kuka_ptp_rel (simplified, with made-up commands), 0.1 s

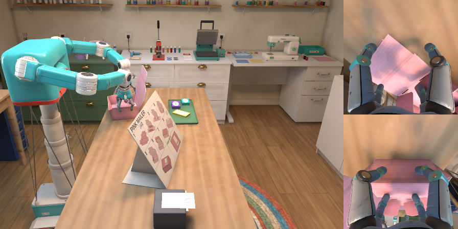R joints 74 38 -76 86 92 -70 -82, 453 -89 79, -3 25 -97, -79 59 18, 79, tips 0 -46 123, 47 0 123, 0 46 123, -46 0 123. L joints 66 47 -74 93 -102 80 63, 444 207 42, 1 0 -100, 100 6 1, 125, tips 0 69 123, 69 0 123, 0 -69 123, -69 0 124. Torso joints 501. Base. Camera 565 -1668 773, 10 90 -43, 99 -10 1

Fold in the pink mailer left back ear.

R: GRIP(64.7)
L: PTP_REL {A1 0.11, A2 -1.28, A3 0.09, A4 0.23, A5 -0.67, A6 0.39, A7 4.92}
